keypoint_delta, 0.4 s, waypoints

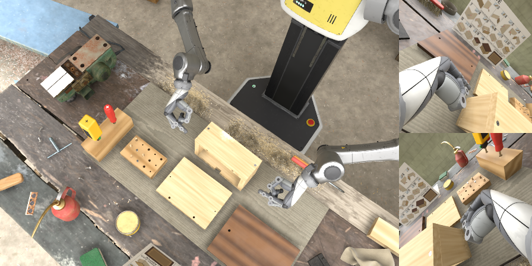R -30 1152 512, 47 43 -77, -87 39 -31, 0, tips 23 48 87, 19 52 135, 7 46 82, -11 42 75. L 231 1151 288, -87 43 27, 9 -39 91, 0, tips 23 -48 87, 19 -52 134, 6 -47 81, -11 -43 72. Base. Camera 2055, 2 92 40, 100 -2 0

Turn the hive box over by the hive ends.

R534500472503498500495502497t500499500i500500500m500501498r500501497 L468501527t500500500i500500500m500500500r500500500 B500500500
